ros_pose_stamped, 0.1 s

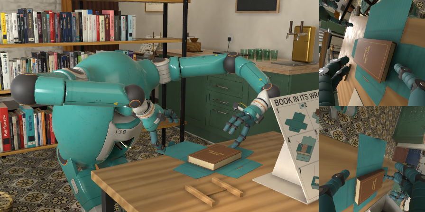R 427 -76 914, -6 73 -68, -19 66 73, 96, tips 0 -57 145, 12 56 147, -12 56 147. L 559 120 887, -17 -77 -62, -20 64 -74, 96, tips 0 57 146, 12 -56 147, -12 -56 147. Base. Camera 1266 -992 1308, -67 70 -23, 72 70 1
right_pose: {position: {x: 0.4272, y: -0.0761, z: 0.9145}, orientation: {x: -0.098, y: 0.911, z: 0.400, w: 0.012}}
right_gripper: {position: 0.0956}
right_thumb: {thumb_x: 0.0000, thumb_y: -0.0568, thumb_z: 0.1454}
right_index: {index_x: 0.0115, index_y: 0.0560, index_z: 0.1465}
right_middle: {middle_x: -0.0115, middle_y: 0.0557, middle_z: 0.1469}
left_pose: {position: {x: 0.5592, y: 0.1197, z: 0.8873}, orientation: {x: 0.055, y: -0.897, z: 0.421, w: 0.123}}
left_gripper: {position: 0.0959}
left_thumb: {thumb_x: 0.0000, thumb_y: 0.0572, thumb_z: 0.1455}
left_index: {index_x: 0.0115, index_y: -0.0557, index_z: 0.1470}
left_middle: {middle_x: -0.0115, middle_y: -0.0559, middle_z: 0.1471}
base: {forward: 0.0000, left: 0.0000, turn_left: 0.000}

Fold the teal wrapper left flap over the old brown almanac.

right_pose: {position: {x: 0.4745, y: -0.0920, z: 0.9076}, orientation: {x: -0.086, y: 0.911, z: 0.391, w: 0.096}}
right_gripper: {position: 0.0954}
right_thumb: {thumb_x: 0.0000, thumb_y: -0.0564, thumb_z: 0.1454}
right_index: {index_x: 0.0115, index_y: 0.0553, index_z: 0.1470}
right_middle: {middle_x: -0.0115, middle_y: 0.0554, middle_z: 0.1468}
left_pose: {position: {x: 0.5586, y: 0.1197, z: 0.8745}, orientation: {x: 0.056, y: -0.898, z: 0.420, w: 0.123}}
left_gripper: {position: 0.0966}
left_thumb: {thumb_x: 0.0000, thumb_y: 0.0579, thumb_z: 0.1459}
left_index: {index_x: 0.0115, index_y: -0.0560, index_z: 0.1470}
left_middle: {middle_x: -0.0115, middle_y: -0.0556, middle_z: 0.1472}
base: {forward: 0.0002, left: -0.0001, turn_left: 0.000}
